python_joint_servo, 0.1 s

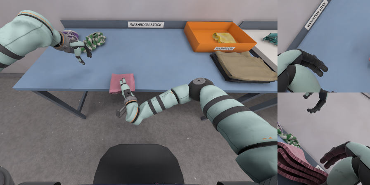R joints 81 20 -100 105 9 -111 147, 502 90 829, 75 24 -61, 58 19 79, 49, tips 13 8 105, 18 70 106, 3 69 106. L joints 69 77 -42 107 95 -81 56, 575 267 963, 1 0 -100, -96 26 -1, 44, tips 13 -11 105, 18 -68 106, 3 -68 105. Torso joints 174. Base. Head 0 46. Camera 183 2 1275, 52 0 -85, 0 -100 0
right.servo_j([1.415, 0.352, -1.744, 1.825, 0.160, -1.944, 2.564])
right.gripper.move(0.049)
right.move_thumb(0.013, 0.008, 0.105)
right.move_index(0.018, 0.070, 0.106)
right.move_middle(0.003, 0.069, 0.106)
left.servo_j([1.205, 1.336, -0.733, 1.874, 1.663, -1.415, 0.977])
left.gripper.move(0.044)
left.move_thumb(0.013, -0.011, 0.105)
left.move_index(0.018, -0.068, 0.106)
left.move_middle(0.003, -0.068, 0.105)
torso.move(0.174)
base.move(0.000, 0.000, 0.000)
head.move(-0.001, 0.801)

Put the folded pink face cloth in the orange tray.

right.gripper.move(0.043)
right.move_thumb(0.013, 0.011, 0.105)
right.move_index(0.018, 0.066, 0.106)
right.move_middle(0.003, 0.064, 0.106)
left.move_index(0.018, -0.068, 0.105)
